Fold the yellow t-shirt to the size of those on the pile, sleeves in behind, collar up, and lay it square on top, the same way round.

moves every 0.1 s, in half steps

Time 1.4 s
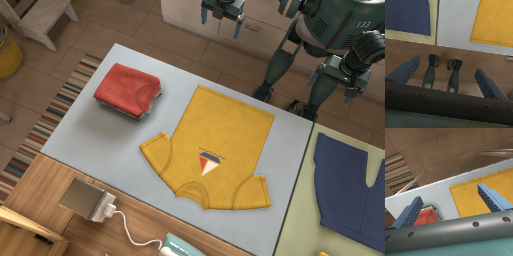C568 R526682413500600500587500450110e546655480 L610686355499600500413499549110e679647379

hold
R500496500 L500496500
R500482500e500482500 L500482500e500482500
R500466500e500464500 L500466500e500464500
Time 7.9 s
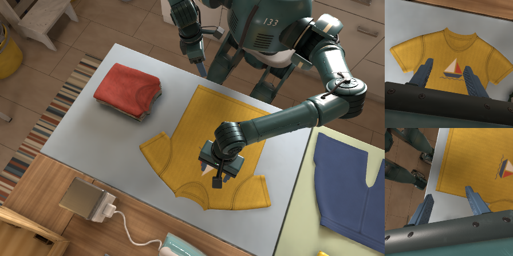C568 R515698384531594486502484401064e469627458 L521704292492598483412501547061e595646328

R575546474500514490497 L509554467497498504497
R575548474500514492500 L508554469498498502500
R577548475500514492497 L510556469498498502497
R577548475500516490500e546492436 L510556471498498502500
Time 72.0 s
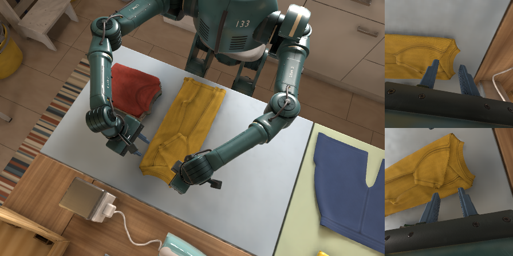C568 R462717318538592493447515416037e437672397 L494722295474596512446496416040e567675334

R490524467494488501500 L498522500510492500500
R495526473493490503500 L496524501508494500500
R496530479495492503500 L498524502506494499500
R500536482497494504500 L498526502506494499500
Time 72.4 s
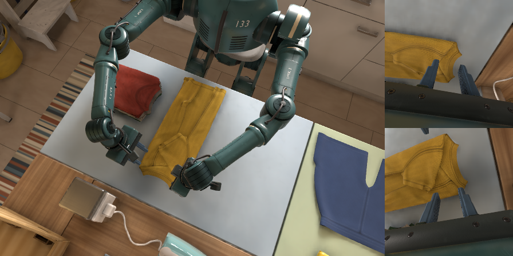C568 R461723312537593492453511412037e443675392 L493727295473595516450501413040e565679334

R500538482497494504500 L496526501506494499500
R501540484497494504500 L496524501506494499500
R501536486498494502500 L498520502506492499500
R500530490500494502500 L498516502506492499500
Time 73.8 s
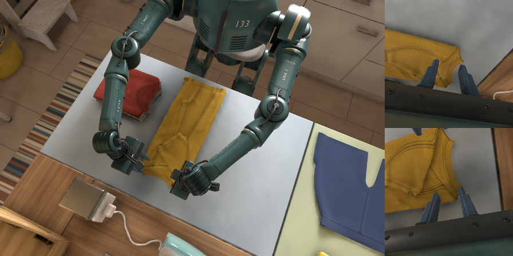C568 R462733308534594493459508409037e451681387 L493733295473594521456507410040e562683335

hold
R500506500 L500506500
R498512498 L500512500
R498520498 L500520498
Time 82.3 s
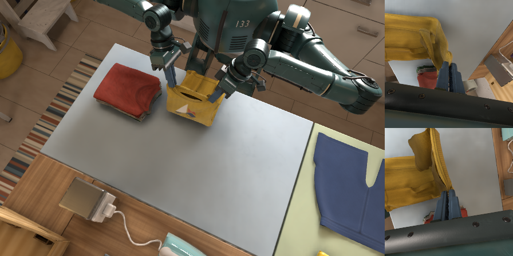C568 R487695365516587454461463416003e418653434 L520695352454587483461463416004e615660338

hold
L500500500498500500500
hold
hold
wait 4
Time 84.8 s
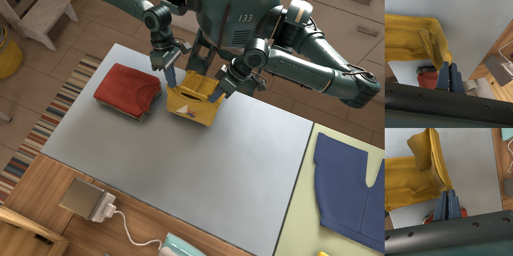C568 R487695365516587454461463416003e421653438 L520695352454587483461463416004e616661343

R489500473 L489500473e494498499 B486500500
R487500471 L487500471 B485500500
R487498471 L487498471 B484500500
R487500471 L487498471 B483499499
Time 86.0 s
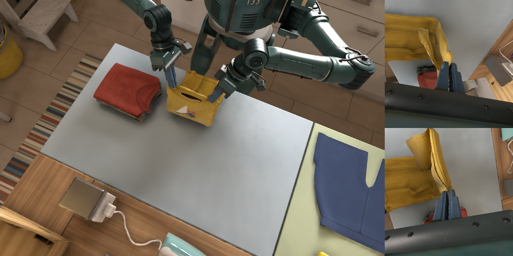C568 R487695365516587454461463416003e432655448 L519695352454587483461463416004e618663359

R490500478 L490500478 B487500500
R490502478 L490500478 B488500500
R492500480 L492500478 B489500500
R493500484 L493500484 B491500500
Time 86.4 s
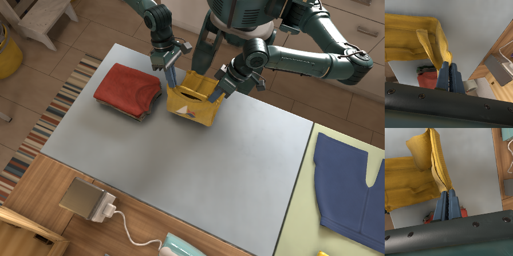C568 R487695366516587454461463416003e435656451 L520695352454587483461463416004e618663363

R495500487 L495500487 B493500500
R494500489 L496500487 B494500500
R495500493 L496500491 B495500500
R497498495
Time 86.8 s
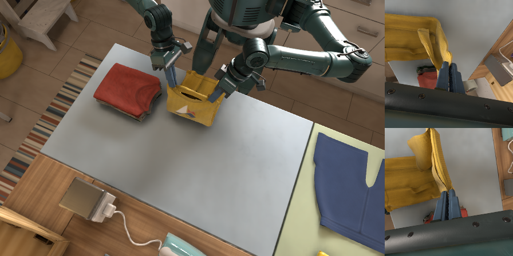C568 R487695366516587454461463416003e436656452 L520695353454587482461462416004e618664366

hold
L500500498
hold
hold
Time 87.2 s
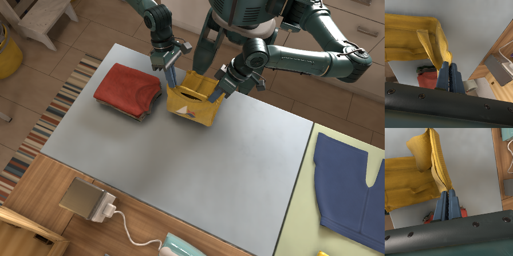C568 R487695365516587454461463416003e437656452 L520695352454587482461462416004e618664366

L500500500
hold
hold
hold
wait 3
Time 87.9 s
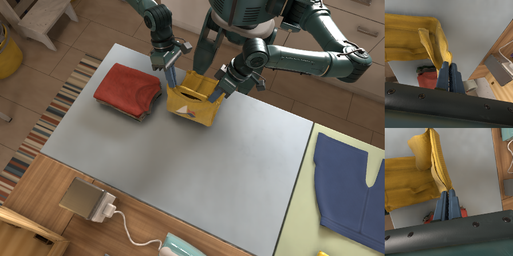C568 R487695365516587454461463416003e437656452 L520695352454587482461462416004e618664366

hold
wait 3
R498500498500492500500 L497502505500492500500
R495502495500484500500 L496504511500484500500
R491502492500480500500 L493506517500480500500
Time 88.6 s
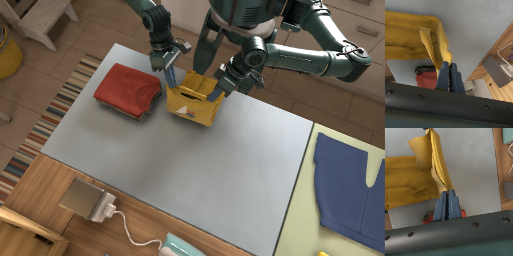C568 R487695365518587455465463414003e436657452 L519696353455587480465463414004e617663366

R492502490498480500500 L490506520500480500500
R490502488498480500500 L489506522500480500500
R488502487500480500500 L489508526500480500500
R490502488500480500500 L489508524498480500500
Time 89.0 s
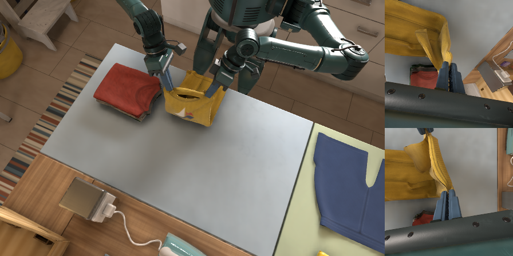C568 R484696363525587458478463410003e436660451 L517697358459587474479463410004e613661366

R492502488500480500500 L489510524500480500500
R490504490500480502500 L491510525500480500500
R491504492500480500500 L491512525500480500500
R493504494498480500500 L494510521500480500500
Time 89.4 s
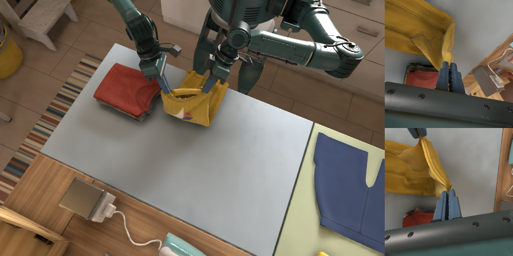C568 R482696360531587462492463408003e436663448 L515699363463587468492463408004e608658366

R495506497498480500500 L494512519500482500500
R496508501 L496514518498490502500
R497510505498496500500 L499516516496496501500
R500514512496500501500 L501518515
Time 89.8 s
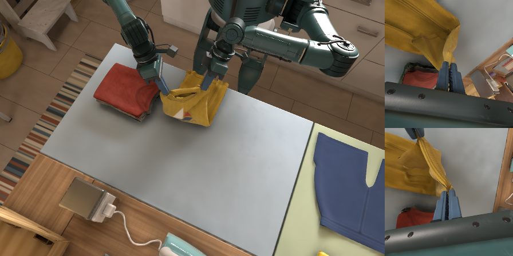C568 R482698361534587464500461408003e436665449 L514702367465587464500461408004e605657366

R499516514 L501520515498500500500
R499518514498500500500 L502520513496500499500
R501518515496498499500 L500520510
R501516515 L500518510496500499500
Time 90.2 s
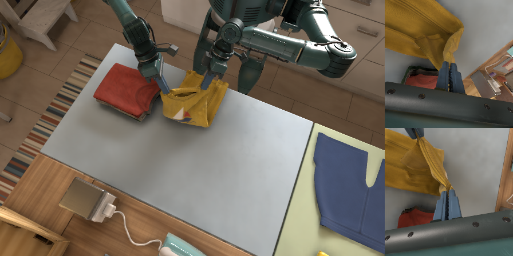C568 R482702364534586462500459409003e433667452 L514707370466586462500459409004e603658366

R500512510496500499500 L500514508
hold
hold
L500500500
hold
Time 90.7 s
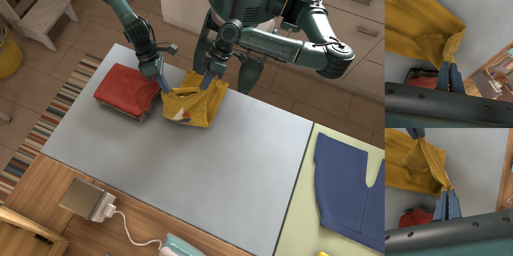C568 R482703365535585460500458409003e432668454 L514708371466585461500458409004e603659366

hold
R503506505498502502500 L504506503496502501500
R506512509496504501500 L505512503496504501500
R507516516496506501500 L507518506496506501500
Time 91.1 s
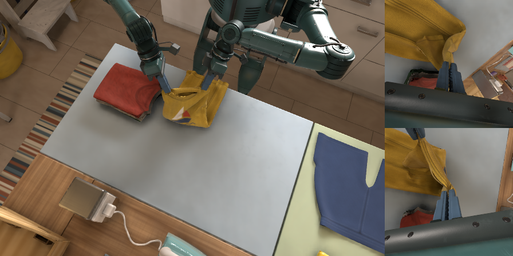C568 R483705366533584458498456410003e431669455 L515710371465584460498456410004e603659366

R507520518496506499500 L507520506496506499500e506502499
R509522518496506499500 L509522506494506499500
R511522518494506501500e492500519 L511520506494504501500
R510522520494506501500 L511520506496506501500
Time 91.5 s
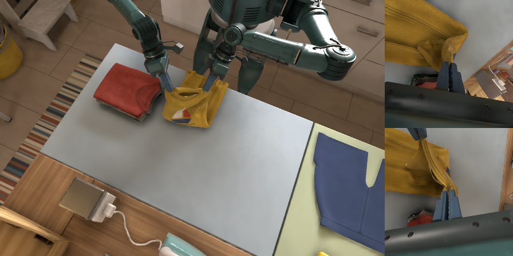C568 R485710370531583453494453412003e429670459 L517715373463583458494453412004e605661365

R510520520496506501500 L511520504496506501500
R512520521496508501500 L512518502494508501500
R514520521496510501500 L514516501494512501500
R516520524494512501500 L516514501496514501500
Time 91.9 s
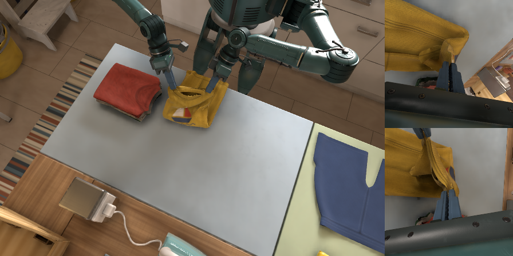C568 R487714374527581449489450414003e428670462 L520718373459581458488450414004e608663365

R516520524494514501500 L518514502496514501500
R517520526494514501500 L518514500494512501500
R520518524496514501500 L521514498494512501500
R520518524496514501500 L521514498494514501500
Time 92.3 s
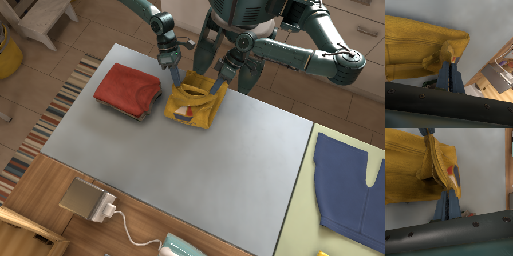C568 R491718380521579443480446418003e427671464 L524721373455579459480446418004e615666365

R518518522494512501500 L521512498496514501500
R516516522494512501500 L517510497496514501500
R513516519496514501500 L515510499494514501500
R511514515496514501500 L513508498493512503500
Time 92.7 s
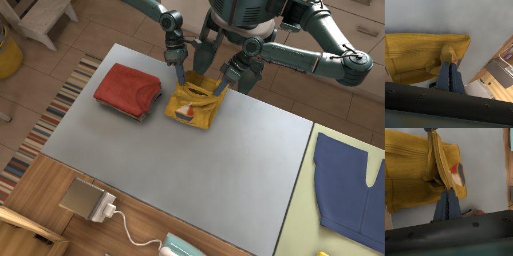C568 R495721384515577438473443422003e427672463 L527724373450577461473443423004e622668366

R508510510496514501500e507498485 L512506500494512501500
R505504507
hold
L500500498500500500500
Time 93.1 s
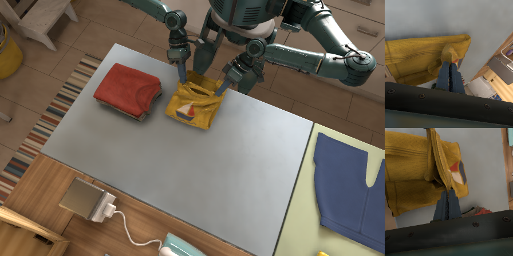C568 R496722385511576436470442425003e428672462 L528724373448576461470441425004e625669366

L500500498
hold
hold
R498500498 L498500498
R499500496 L499500496 B498500500
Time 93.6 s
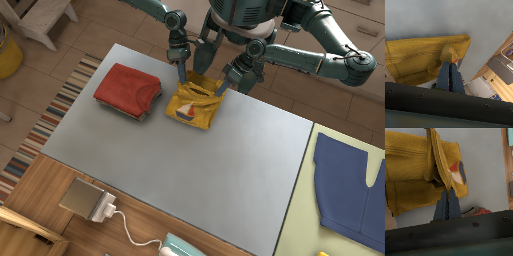C568 R495722385511576436470442425003e428672462 L528724372448576462470441425004e625669366

R497500493 L497500493 B496500500
R496500491 L496500491 B494500500
R495500487 L495500487 B493500500
R493500484 L493500484e500494500 B492500500
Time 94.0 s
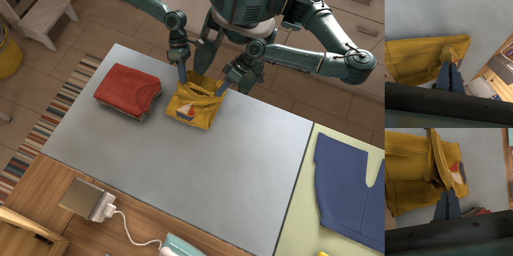C568 R495722385511576436470442425003e429672463 L528724372448576462470441425004e626670368

R491500482498502502500 L493500482e500494500 B491500500
R491498482 L492500480e498496500 B489500500
R490500478 L490500480 B488499501
R491500476 L489498475 B487499501
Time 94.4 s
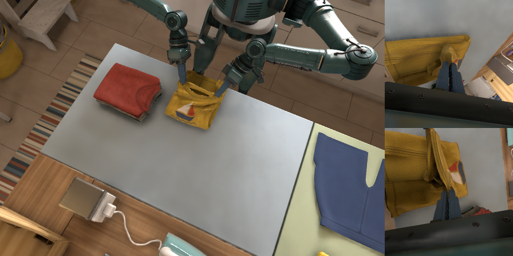C568 R495722384510576436470441425003e432673466 L528724372448576462470441425004e627669373

R487500475 L487498475 B486500500
R487500473 L487500473 B485500500
R487498471 L487500471 B484500500
R487498471 L487500471 B484500500
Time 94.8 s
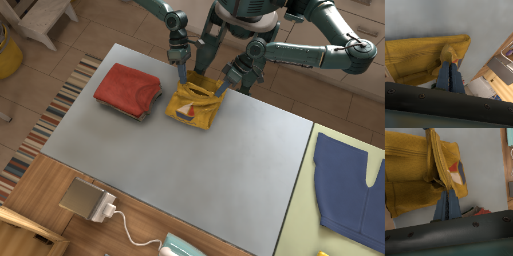C568 R495722384510576436470441425003e434673469 L528724372448576462470441425004e628669377

R486500471 L486500471 B484500500
R486500469 L486500469 B483499501
R486500469e506494489 L486500467 B483499501
R486498469 L486498469 B483500500
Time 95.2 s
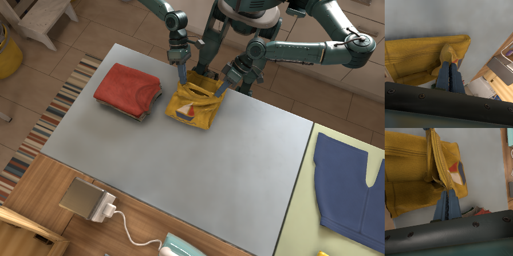C568 R495722384511576436470441425003e438673473 L528724372448576462470441425004e630670384

R486498469 L486500469e488496498 B483500500
R486500469 L486500469e490494498 B483500500
R486500471 L487500471 B483500500
R487502473 L487500471 B484500500
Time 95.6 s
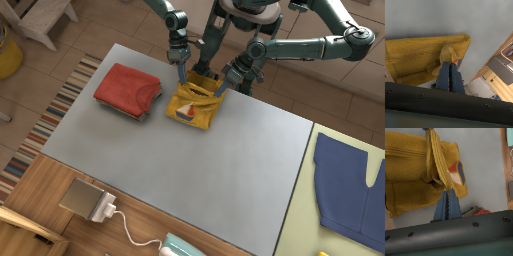C568 R495722384511576436470441425003e443673477 L528724372448576461470441425004e630669390

R487500473 L487500473 B485499501
R487500473 L487498473500502500500 B486499501
R489500475 L489500475 B487500500
R490498478 L490500478 B488500500
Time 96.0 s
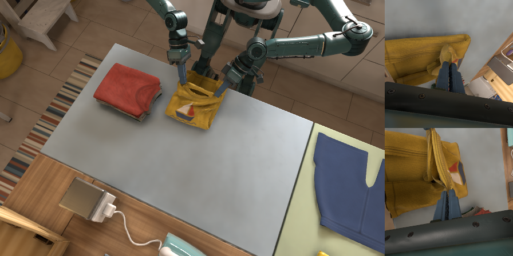C568 R495722384511576436470441425003e446673480 L528724372448576462469442425004e630670395

R492498480 L492500480 B489500500
R491500482 L491500482 B490500500
R493500484 L493500484 B491500500
R495500487 L495500487 B492500500
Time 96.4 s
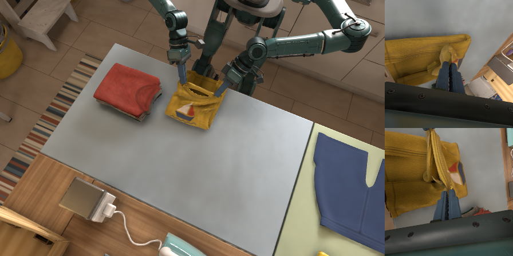C568 R495722385511576436470441425003e449674482 L528724372448576462469442425004e630671398

R494500489 L496500489 B494500500
R496500491 L497500493 B496500500
L497500493 B498500500
R498500498
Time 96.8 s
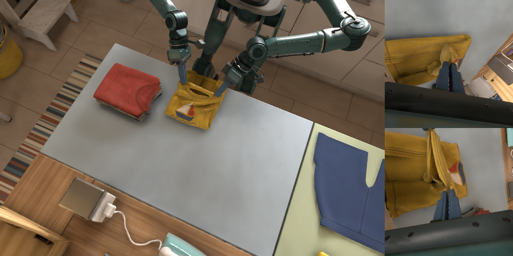C568 R496722384511576436470441425003e451674483 L528724372448576462469442425004e630671400

hold
hold
hold
R503504507496502501500 L503502507498502502500
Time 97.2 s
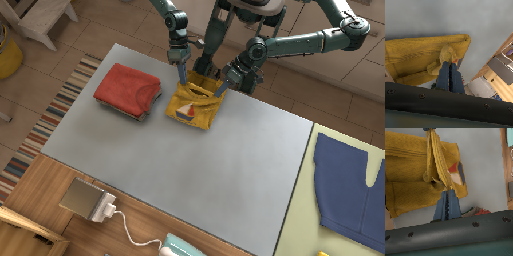C568 R495722384510576436470441425003e451674483 L528724372448576462469441425004e630671400

R505508513493502503500 L506506511493502503500
R508512520493502503500 L509510518491502504500
R508512522493504503500 L508510522491502504500
R509514526491504502500 L510512522491502502500
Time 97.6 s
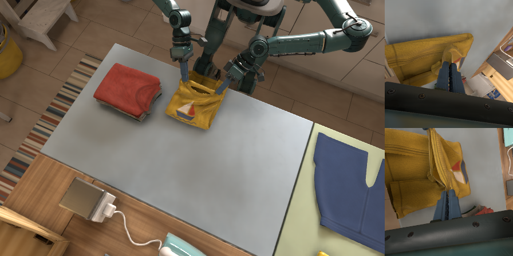C568 R497725389507572431470436429003e449675485 L530726376445572458470436429004e633672400

R509514526491504502500 L511512525493504503500
R511516527491502502500 L511512527493504505500
R511518527493502505500 L511514525491502504500
R509516524493504505500 L510514522491502502500
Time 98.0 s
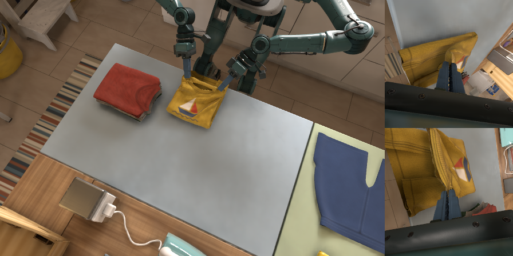C568 R499728394504568427470431434003e447678488 L532729381442568455470431434004e636676400

R508516522493504503500 L508512520491502502500
R506516520493502503500 L509514518493502503500
R506516520493500503500 L507514518495502503500
R506516520493500503500 L507514516495500503500
